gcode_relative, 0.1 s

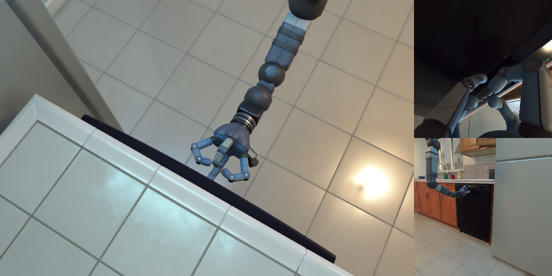R 399 166 770, 92 38 10, -10 -4 99, 7, tips 0 0 147, 23 0 108, 0 23 108, -23 0 108. Base. Camera 518 324 1562, -21 -28 -94, -79 61 -1

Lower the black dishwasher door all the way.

G91 G1 X0.0 Y0.0 Z0.0 A0.0 B0.0 C0.0 S7.2
